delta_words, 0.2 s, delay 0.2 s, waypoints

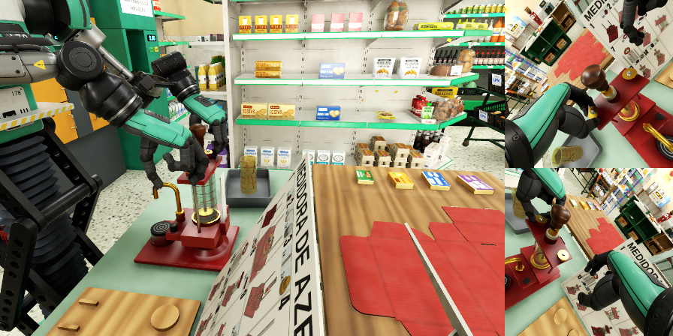R -140 224 449, 1 100 1, 95 -1 32, 44, tips 15 17 124, 24 76 125, 6 77 125, -10 40 66, -22 39 60. L -108 248 647, 0 100 1, -91 -1 40, 14, tips 21 -29 124, 25 -63 125, 7 -53 121, -10 -42 57, -22 -42 51. Camera 1255, -1 41 91, 100 1 0

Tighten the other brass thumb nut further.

R right 1 down 1 near 2 tipaway 0 open 1t500500500i499500500m500500500r500499499l500500500 L right 2 near 4 tipnear 1 cw 13 close 14t498454474i495526488m499504499r501500500l500500500
